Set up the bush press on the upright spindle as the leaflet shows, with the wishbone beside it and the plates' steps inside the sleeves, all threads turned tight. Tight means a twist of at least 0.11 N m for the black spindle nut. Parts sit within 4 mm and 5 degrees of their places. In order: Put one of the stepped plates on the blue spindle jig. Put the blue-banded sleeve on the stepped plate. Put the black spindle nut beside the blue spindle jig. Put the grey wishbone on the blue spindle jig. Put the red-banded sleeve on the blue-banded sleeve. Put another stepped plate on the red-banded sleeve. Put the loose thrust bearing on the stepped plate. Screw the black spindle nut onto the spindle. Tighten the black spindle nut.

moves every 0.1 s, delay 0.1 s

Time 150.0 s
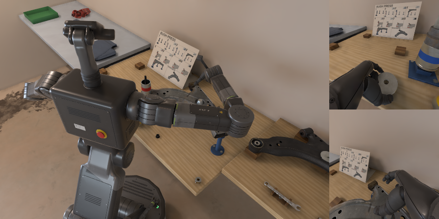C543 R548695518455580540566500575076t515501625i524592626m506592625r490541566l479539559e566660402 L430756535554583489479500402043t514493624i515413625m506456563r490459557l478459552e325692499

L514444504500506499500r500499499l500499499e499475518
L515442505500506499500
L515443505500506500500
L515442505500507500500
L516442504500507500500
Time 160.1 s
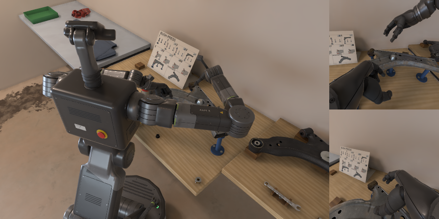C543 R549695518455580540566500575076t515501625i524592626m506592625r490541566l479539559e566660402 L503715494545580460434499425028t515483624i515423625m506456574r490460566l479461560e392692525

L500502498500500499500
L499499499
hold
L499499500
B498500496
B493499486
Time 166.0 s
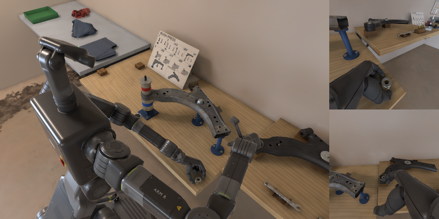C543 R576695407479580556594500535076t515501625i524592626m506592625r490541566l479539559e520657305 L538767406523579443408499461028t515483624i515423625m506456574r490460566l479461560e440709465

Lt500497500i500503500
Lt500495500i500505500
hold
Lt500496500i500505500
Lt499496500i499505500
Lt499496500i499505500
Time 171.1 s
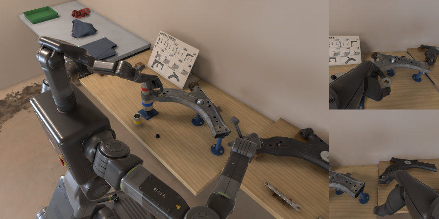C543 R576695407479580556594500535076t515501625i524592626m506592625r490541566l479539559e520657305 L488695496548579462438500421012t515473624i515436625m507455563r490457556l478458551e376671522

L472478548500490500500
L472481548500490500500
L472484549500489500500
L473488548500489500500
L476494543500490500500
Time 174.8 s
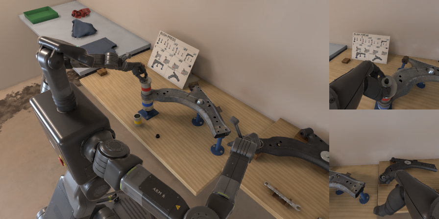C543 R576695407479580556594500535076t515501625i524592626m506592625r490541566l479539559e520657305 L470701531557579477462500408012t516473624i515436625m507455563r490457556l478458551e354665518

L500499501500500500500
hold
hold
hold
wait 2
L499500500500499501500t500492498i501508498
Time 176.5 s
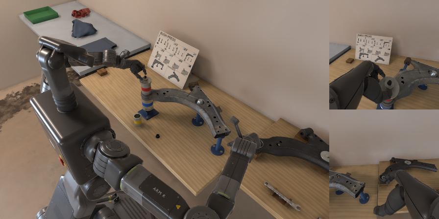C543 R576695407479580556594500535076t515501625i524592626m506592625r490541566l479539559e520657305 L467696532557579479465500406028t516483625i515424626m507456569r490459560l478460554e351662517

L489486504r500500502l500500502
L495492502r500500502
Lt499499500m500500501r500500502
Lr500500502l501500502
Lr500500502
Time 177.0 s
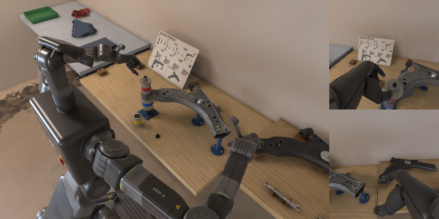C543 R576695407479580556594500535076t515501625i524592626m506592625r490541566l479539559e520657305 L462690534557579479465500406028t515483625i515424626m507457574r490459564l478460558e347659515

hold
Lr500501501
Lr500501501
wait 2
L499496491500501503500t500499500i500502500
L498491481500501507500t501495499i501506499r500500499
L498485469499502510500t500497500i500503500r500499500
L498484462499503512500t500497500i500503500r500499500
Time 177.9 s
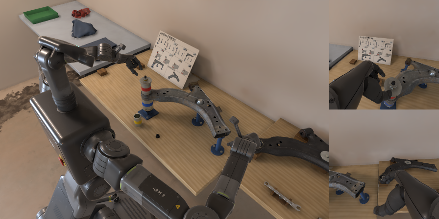C543 R576695407479580556594500535076t515501625i524592626m506592625r490541566l479539559e520657305 L461688529552582478465498407023t515480624i515427625m507457574r490460566l479460559e349659516

L501492458500504513500t500493499i500507499m500500498r500500499l500500499
L505504459501503513500t500499500i500502500m499500500r500501500l500501500
L511519461501503513500i500499500
L516531463502504513500m500500501r500500501e546512512
L519540467502504513500e548515509
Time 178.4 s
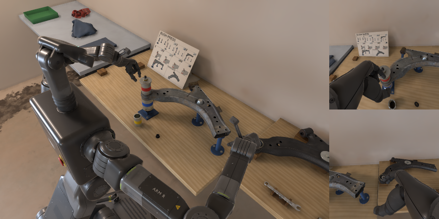C543 R576695407479580556594500535076t515501625i524592626m506592625r490541566l479539559e520657305 L463690509533592477461491408019t515477624i515429625m506457574r490460566l479461559e366663522

L520543471503504512500e549519505
L520545475503504511500e546521501
L520547476504504510500e544523498
L520547478505505509500e542523495
L520548478505505508500e540524492
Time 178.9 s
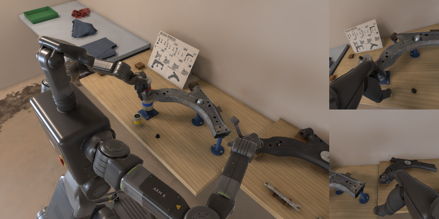C543 R576695407479580556594500535076t515501625i524592626m506592625r490541566l479539559e520657305 L472712495513597481456488411020t515478624i515428625m506457574r490460566l479461559e389673522

L520548479506505506500e537525489
L519548479507504505500e536525486
L519547479507505504500e534525484
L518545480507505503500e531523483
L516541482507505502500e526521483
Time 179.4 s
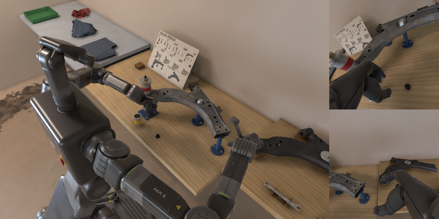C543 R576695407479580556594500535076t515501625i524592626m506592625r490541566l479539559e520657305 L482736485501600491450493414020t515478624i515428625m506457574r490460566l479461559e407685515

L513534485507504501500e522517484
L509525488505503500500
L505516493503502499500
L502508497
hold
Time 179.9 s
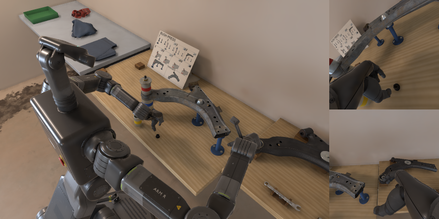C543 R576695407479580556594500535076t515501625i524592626m506592625r490541566l479539559e520657305 L487750479500600500445500416020t515478624i515428625m506457574r490460566l479461559e413691509

hold
L499499500
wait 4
L498498501
hold
hold
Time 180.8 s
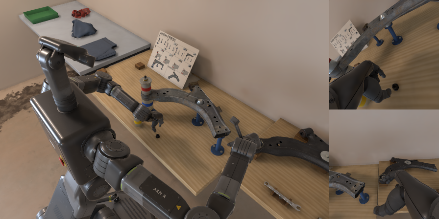C543 R576695407479580556594500535076t515501625i524592626m506592625r490541566l479539559e520657305 L487750479500600500445500416020t515478624i515428625m506457574r490460566l479461559e413691509

hold
L499510500500501500500
L498522500
L497531500
L498531500e499511493
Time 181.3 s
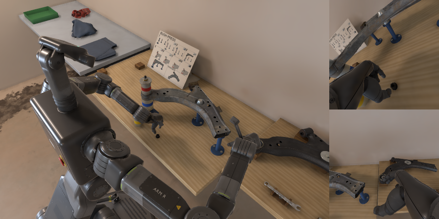C543 R576695407479580556594500535076t515501625i524592626m506592625r490541566l479539559e520657305 L487756479500600500444500417020t515478624i515428625m506457574r490460566l479461559e412693509

L498527500e501509494
L499519501
L499511500
hold
hold
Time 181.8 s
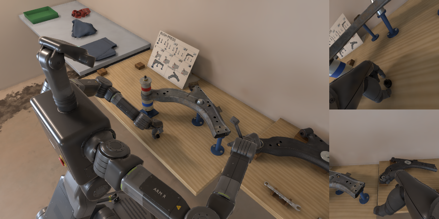C543 R576695407479580556594500535076t515501625i524592626m506592625r490541566l479539559e520657305 L487766479500600500444500417020t515478624i515428625m506457574r490460566l479461559e412697506

hold
Lt500494500i500504500
hold
Li500504500
Lt500496500i500505500
Lt500496500
Lt500496500i500505500
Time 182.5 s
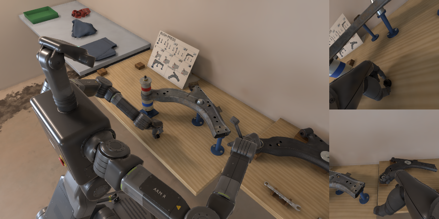C543 R576695407479580556594500535076t515501625i524592626m506592625r490541566l479539559e520657305 L487766479500600500444500417011t515471624i515434625m506457574r490460566l479461559e412697506

Lt500496500i500505500
Lt500496500i500505500
Lt500497499i500503499
Lt501491497i502509497m500500498r500500498l500499499
Lt501485494i502515494m500500497r500500497l501500497
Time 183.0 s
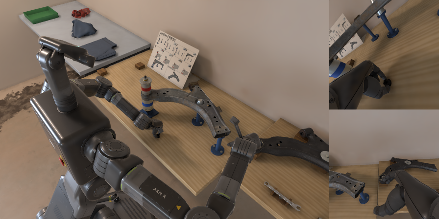C543 R576695407479580556594500535076t515501625i524592626m506592625r490541566l479539559e520657305 L487766479500600500444500417006t515468625i515438626m506457574r490460566l479461559e412697506

Lt502483494i503516494m500500497r500500497l501499497
Li502516494m500500497r500500497
Lm500500497r500500497l501499498
Lm500500497r500500497l500500498
Lm500500497r500500497l500500498
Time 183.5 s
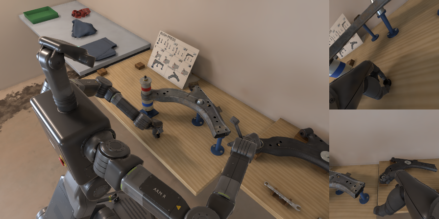C543 R576695407479580556594500535076t515501625i524592626m506592625r490541566l479539559e520657305 L487766479500600500444500417005t515467624i515439625m507456569r490460561l479460555e412697506

hold
L499498500m500500497r500499497l500499498
L499489500
L499477502m500500497l500499498
L499465506
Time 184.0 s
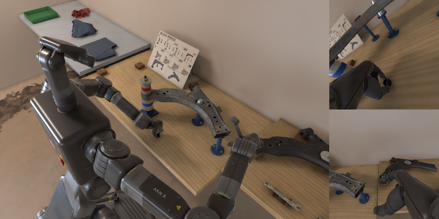C543 R576695407479580556594500535076t515501625i524592626m506592625r490541566l479539559e520657305 L487762479500600500444500417005t515467624i515439625m507456565r490459557l479459552e412696507

L498457512500499500500t501483495m500499498r500499499l500499499e498479513
L498450518500498500500e497474516
L497447522500497500500e495472516
L497446525500497500500r499499499e492472516
L497446527500497500500e492471514
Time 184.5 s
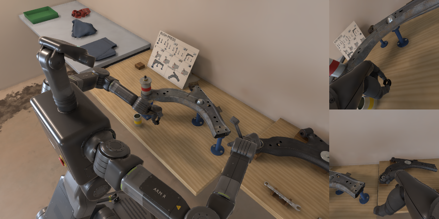C543 R576695407479580556594500535076t515501625i524592626m506592625r490541566l479539559e520657305 L486741487500600500447500415005t515467624i515439625m507455563r490458557l478458551e410687513

L496447527500497501500e492472513
L496447528500496501500e492472512
L495448529500496500500e491473510
L494449530500496500500e489473509
L491450531500496500500e486472509
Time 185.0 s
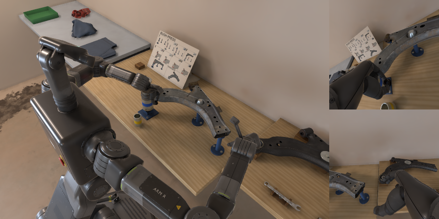C543 R576695407479580556594500535076t515501625i524592626m506592625r490541566l479539559e520657305 L485715500500600500452500412005t515467624i515439625m507455563r490458556l478458551e405673519

L488452533500495500500e484476508
L485454535500495500500e482478507
L482457536500495500500e479479506
L479462537500495500500
L477469537500495500500
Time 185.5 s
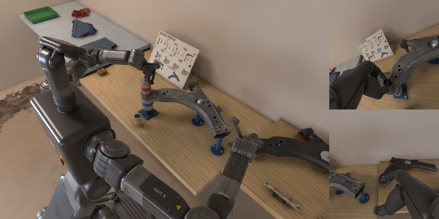C543 R576695407479580556594500535076t515501625i524592626m506592625r490541566l479539559e520657305 L478691519500600500460500408005t515467624i515439625m507455563r490458556l478458551e395659524

L479482532500496500500
L482493526501496500500
L489504516
L494510508500498500500
L498509502
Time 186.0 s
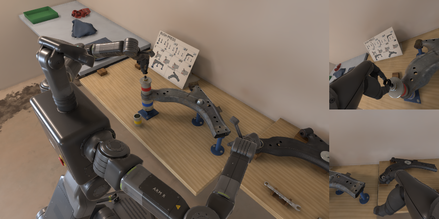C543 R576695407479580556594500535076t515501625i524592626m506592625r490541566l479539559e520657305 L471689530500600500465500406005t515467624i515439625m507455563r490458556l478458551e387658524

hold
L499500500
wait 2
L498500500
L498501499
L498502499
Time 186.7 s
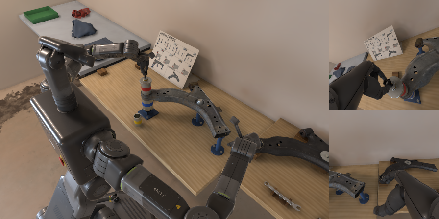C543 R576695407479580556594500535076t515501625i524592626m506592625r490541566l479539559e520657305 L471690530500600500466500406005t515467624i515439625m507455563r490458556l478458551e386659524

L498503499
L498504500
L499504500
L499504500
L499505500
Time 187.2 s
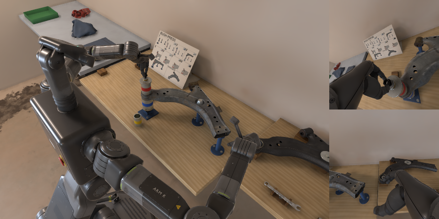C543 R576695407479580556594500535076t515501625i524592626m506592625r490541566l479539559e520657305 L471692530500600500466500406005t515467624i515439625m507455563r490458556l478458551e386660524

L499505500
L499505500
L499504500
L499499500t503483494r500499500
hold
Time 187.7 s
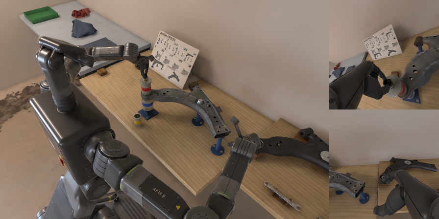C543 R576695407479580556594500535076t515501625i524592626m506592625r490541566l479539559e520657305 L471694530500600500466500406005t515467624i515439625m507455563r490458556l478458551e386660524

hold
hold
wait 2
L499500501500516500500
L499500501500531500500
L499500500500540500500
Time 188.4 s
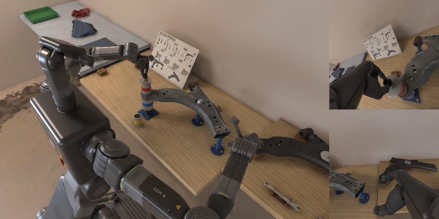C543 R576695407479580556594500535076t515501625i524592626m506592625r490541566l479539559e520657305 L471694530500600500454500411005t515467624i515439625m507455563r490457556l478458551e381660524

L499500500500541499500
L499500500500541499500
L499500500500541499500
L499500500500541500500
L499500499500541500500e495500499
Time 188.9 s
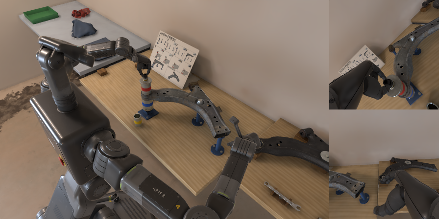C543 R576695407479580556594500535076t515501625i524592626m506592625r490541566l479539559e520657305 L471694530500600500408500462005t516467624i515438625m507455563r490457556l478458551e371661523

L499500499500541500500
L499499499500538500500
L499497499500526500500
L499495499
hold
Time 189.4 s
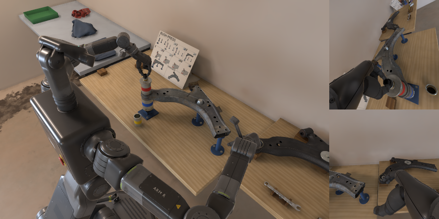C543 R576695408479580556594500535076t515501625i524592626m506592625r490541566l479539559e520657305 L471694530500600500402500517005t516466624i515438625m507455563r490457556l478458551e373662523

L498495499
hold
Lt501485495
hold
L499497499t500492498i501509498
L499498499t501500500i500500501
L499499499t500501500i500499500
L499500499t500501499i500499499
L499501500t500502500i500499499
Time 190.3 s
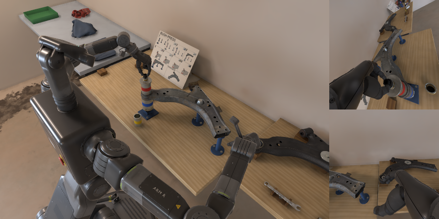C543 R576695407479580556594500535076t515501625i524592626m506592625r490541566l479539559e520657305 L471693530500600500402500518007t516468624i515436626m507455563r490457556l478458551e373662523

L496500500500499500500t500503500i500498500
L494500499500498500500t500509500i500492500m500501504r500502503l501502502
L492499499500497500500t500509500i500492500r500503504l500501503
L492500498i500493500m500500506r500502506l501502506
L493499499500498500500t499503501i500498500m499500506r500501505
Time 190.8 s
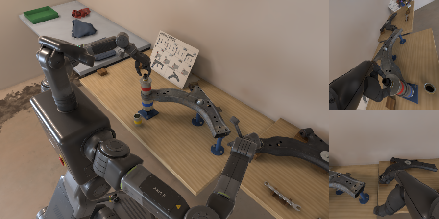C543 R576695407479580556594500535076t515501625i524592626m506592625r490541566l479539559e520657305 L469693530500600500401500515020t516477624i515428625m507456566r490460559l478459554e370661523

L493499499500498500500i500501500m499500506l500500503
L493499499500497500500i500503500m500500505r500500502l500500502
L493500497500496500500i500505500m500500502r500500502l500500502
L493500496500495500500m500500502r500500502
L492500495500495500500i501509499m500500501
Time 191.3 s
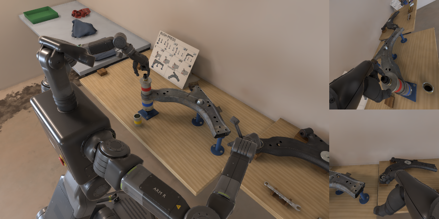C543 R576695407479580556594500535076t515501625i524592626m506592625r490541566l479539559e520657305 L467693529500600500401500510025t515479625i514422626m506456573r490460565l478460559e367661522

L491500496500495500500i501511499r500500501
L491500497500494500500i502512498
L491500499500493500500i501513498
L490500501500492501500i501513498
L491500502500492500500i500510498
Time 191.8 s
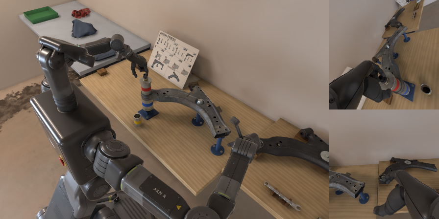C543 R576695407479580556594500535076t515501625i524592626m506592625r490541566l479539559e520657305 L464694526500600500400500501021t515479625i516429625m506456574r490460566l478460559e363660521

L493499504500492500500
L496499503500492500500i499497501
L498499504500492500500i499494502
L499500504500492500500i499493502
L501500505500492500500
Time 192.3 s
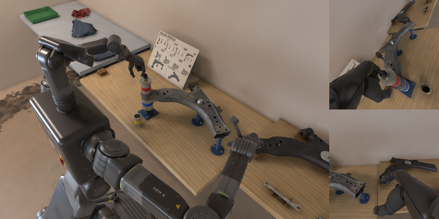C543 R576695407479580556594500535076t515501625i524592626m506592625r490541566l479539559e520657305 L461693528500600500401500487019t515478625i516432625m506456574r490460566l478460559e361660521

L502500506500492500500i499494500e503497501
L504500507500492500500i499493500e505496502
L506500507500492500500i498492501
L507501505500492500500i498490501
L508501503500493500500i498489501
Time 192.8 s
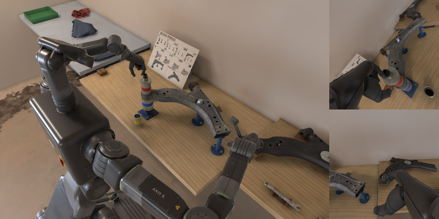C543 R575695407479580556594500535076t515501625i524592626m506592625r490541566l479539559e520658305 L462693531500600500404500473019t515478625i515433625m506456574r490460566l478460559e362659521

L508501500500493500500i499490501
L508500499500494500500i500492501
L507499498500494501500i501498500
L505499497500493500500i501504500
L504499496500493500500i500506500
